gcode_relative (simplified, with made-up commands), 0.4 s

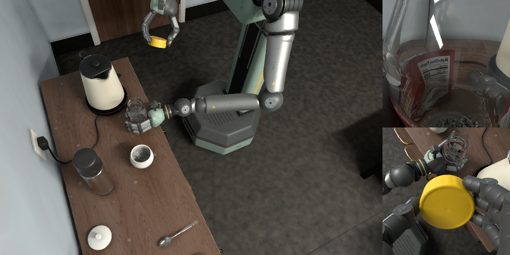R 497 132 322, 40 41 -82, 85 -50 17, 59, tips 0 -37 145, 23 27 147, 0 39 147, -23 33 147. L 688 252 54, 99 -12 -5, -12 -99 -2, 24, tips 0 35 143, 23 -10 144, 0 -7 145, -23 -12 145. Camera 749 860 1009, -26 -44 -86, -90 42 5

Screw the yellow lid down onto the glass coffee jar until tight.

T1 G91 G1 X0.3 Y0.0 Z-0.1 A0.0 B0.0 C0.0 S44.0
T2 G91 G1 X-4.7 Y-0.6 Z14.7 A1.4 B-1.2 C-0.1 S9.1
T2 M100 (index) 0.0 -0.4 1.2
T2 M100 (ring) 0.0 -0.9 1.1
